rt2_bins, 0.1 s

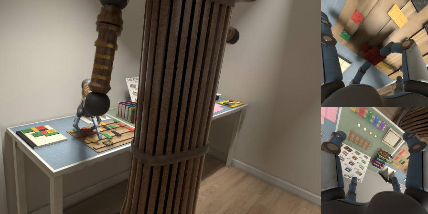R 534 -401 1246, 0 0 -100, 0 100 0, 195, tips 0 -110 179, 109 0 179, 0 109 179, -109 0 179. L 418 222 845, 2 0 -100, 23 -97 1, 44, tips 0 34 163, 141 0 162, 0 -30 163, -137 0 165. Base. Camera -937 681 1470, 77 -56 -29, -56 -82 11

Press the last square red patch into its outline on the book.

0 128 128 128 128 128 128 0 128 128 128 128 128 128 128 128 128 128 128 128 133 150 128 128 128 128 202 128 128 128 128 128 128 128 128 128 128 128 128 128 128 128
